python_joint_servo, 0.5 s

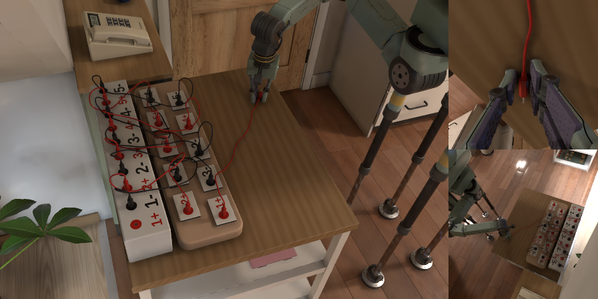R joints 86 105 -85 119 -76 90 -24, 599 -184 19, -2 -4 -100, 84 -54 0, 17. Torso joints 618. Base. Camera 1041 749 920, -23 -62 -75, -95 30 4
arm.servo_j([1.500, 1.830, -1.481, 2.075, -1.319, 1.565, -0.422])
arm.gripper.move(0.017)
torso.move(0.618)
base.move(0.000, 0.000, 0.000)

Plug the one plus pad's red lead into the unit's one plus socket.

arm.servo_j([1.498, 1.828, -1.486, 2.077, -1.323, 1.562, -0.421])
arm.gripper.move(0.000)
